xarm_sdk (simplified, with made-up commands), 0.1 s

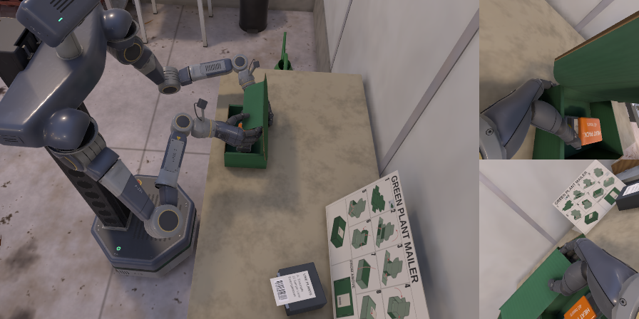R 526 38 213, 64 73 -24, 73 -68 -9, 46, tips 16 16 124, 22 77 125, 4 77 125, -12 78 122, -28 80 109. L 540 198 47, -10 -96 -27, -88 -5 47, 96, tips 24 19 119, 24 -106 124, 7 -107 125, -10 -40 66, -21 -39 59. Base. Camera 536 -718 1119, -4 55 -83, 100 9 1
right.set_servo_cartesian([525.8, 38.1, 213.1, -160.4, -75.1, 28.3])
right.set_gripper_position(407)
right.move_thumb(15.6, 16.1, 124.5)
right.move_index(21.8, 76.7, 124.9)
right.move_middle(4.2, 77.4, 125.5)
right.move_ring(-12.3, 77.9, 122.0)
right.move_little(-27.5, 80.0, 108.9)
left.set_servo_cartesian([540.0, 197.6, 46.9, 119.9, -56.9, -31.4])
left.set_gripper_position(850)
left.move_thumb(24.3, 18.8, 119.4)
left.move_index(23.5, -105.5, 124.0)
left.move_middle(6.6, -106.8, 124.7)
left.move_ring(-10.1, -40.3, 66.1)
left.move_little(-21.2, -39.2, 59.3)
base.move(0.0, 0.0, 0.0)

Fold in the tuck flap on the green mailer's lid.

right.set_servo_cartesian([527.0, 40.3, 209.3, -156.8, -73.7, 24.2])
right.set_gripper_position(565)
right.move_thumb(7.6, 6.1, 123.5)
right.move_index(21.8, 87.7, 124.9)
right.move_middle(4.2, 83.5, 125.4)
right.move_ring(-12.3, 84.0, 122.0)
right.move_little(-26.5, 83.2, 108.9)
left.set_servo_cartesian([540.2, 196.7, 40.1, 119.7, -57.4, -31.5])
left.set_gripper_position(842)
left.move_thumb(14.3, 7.2, 122.7)
left.move_middle(6.5, -105.1, 125.1)
left.move_ring(-10.1, -40.8, 66.2)
left.move_little(-20.9, -39.2, 59.3)
